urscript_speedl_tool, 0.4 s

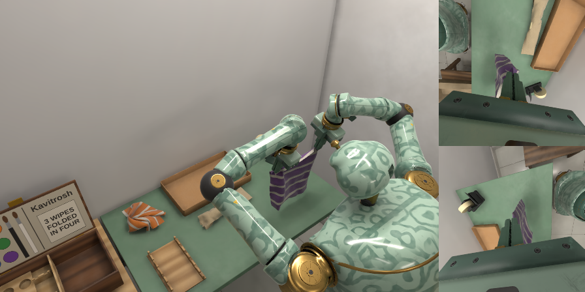R 335 831 997, -15 97 21, 56 26 -79, 2. L 165 831 879, -14 97 21, -56 -26 79, 2. Base. Camera 1087, -2 64 77, 100 4 0

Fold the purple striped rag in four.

speedl(in_tool([0.025, 0.010, 0.006, -0.01, 0.00, 0.00]), a=5) # right
rq_move(255) # right
speedl(in_tool([-0.019, -0.010, 0.008, 0.01, 0.00, 0.00]), a=5) # left
rq_move(255) # left
set_base([0.000, 0.000, 0.000])
